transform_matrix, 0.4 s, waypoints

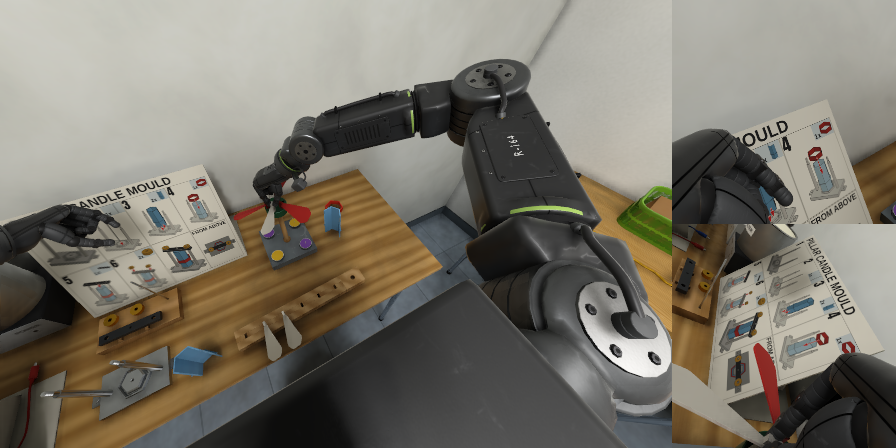R 531 -65 228, 1 6 -100, 53 85 6, 0, tips 13 33 104, 14 46 106, 5 38 55, -9 35 49, -18 34 44. L 536 243 293, -6 -57 -82, -98 21 -7, 16, tips 13 -19 105, 13 -60 106, 5 -36 62, -9 -33 56, -18 -33 50. Base. Head -27 54. Camera 119 -33 653, 52 -27 -81, -46 -89 0
right matrix: -0.850 0.526 0.011 0.531 0.526 0.849 0.060 -0.065 0.022 0.057 -0.998 0.228; gripper: 0.000; thumb: 0.013 0.033 0.104; index: 0.014 0.046 0.106; middle: 0.005 0.038 0.055; ring: -0.009 0.035 0.049; little: -0.018 0.034 0.044
left matrix: -0.213 -0.975 -0.062 0.536 -0.794 0.209 -0.571 0.243 0.570 -0.073 -0.819 0.293; gripper: 0.016; thumb: 0.013 -0.019 0.105; index: 0.013 -0.060 0.106; middle: 0.005 -0.036 0.062; ring: -0.009 -0.033 0.056; little: -0.018 -0.033 0.050
base: 0.000 0.000 0.000
head: -0.480 0.935

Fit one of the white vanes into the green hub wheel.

right matrix: -0.765 0.643 0.027 0.531 0.643 0.763 0.065 -0.064 0.021 0.067 -0.998 0.226; thumb: 0.015 0.043 0.101; index: 0.015 0.037 0.103; ring: -0.008 0.035 0.049
left matrix: -0.213 -0.975 -0.061 0.536 -0.794 0.209 -0.571 0.243 0.569 -0.073 -0.819 0.293; thumb: 0.014 -0.019 0.105; index: 0.012 -0.059 0.106; little: -0.018 -0.032 0.050
